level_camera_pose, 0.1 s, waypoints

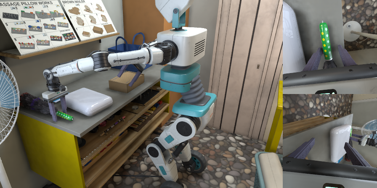R -114 492 1298, -55 69 -46, -53 -72 -44, 110. L -472 609 1047, 0 100 0, -51 0 -86, 60. Base. Camera 624, -1 42 91, 100 2 0
R472623574445569454447428456110 L382652512500600500449500414060 B500500500

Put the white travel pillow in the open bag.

R471623575444569454447428456110 L382652512500600500448500414060
